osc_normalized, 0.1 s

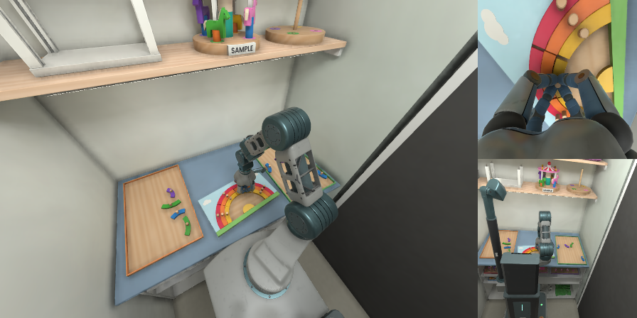R 432 -112 38, 0 0 -100, -52 85 0, 7, tips 0 -11 157, 13 0 157, 0 15 158, -13 0 157. Base. Camera 12 128 789, 62 -30 -73, -44 -90 0

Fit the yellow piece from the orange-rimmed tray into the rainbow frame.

[0.000, 0.000, 0.000, 0.000, 0.000, 0.000, 0.93, 0.000, -0.050, 0.025, 0.069, -0.006, 0.037, 0.006, 0.088, 0.044, -0.081, -0.006, 0.044, 0.000, 0.000, 0.000]
